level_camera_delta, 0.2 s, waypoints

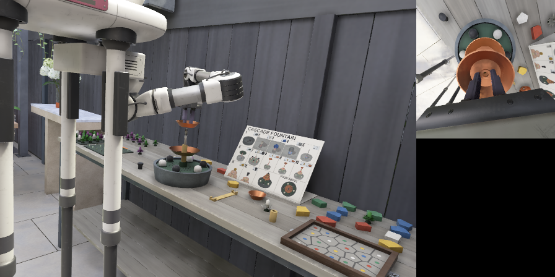R -76 176 1348, 0 100 0, 86 0 51, 22. Base. Camera 446, 2 17 98, 99 -11 0

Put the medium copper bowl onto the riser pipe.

R499508499500500500494 B500500500
